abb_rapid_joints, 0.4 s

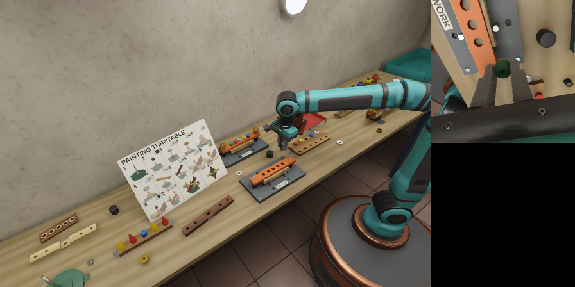R joints -99 -4 101 -1 83 136, -19 549 140, 1 0 -100, 61 79 0, 20. Base. Camera -840 478 840, 69 34 -64, 36 -93 -11
MoveAbsJ [-98.5,-4.1,101.0,-0.5,83.1,136.3], vmax, fine, tool0;
g_MoveTo 19.7;
Set_base [0.0,0.0,0.0];

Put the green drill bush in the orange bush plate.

MoveAbsJ [-107.1,2.1,94.5,-0.1,83.3,144.8], vmax, fine, tool0;
g_MoveTo 0.0;
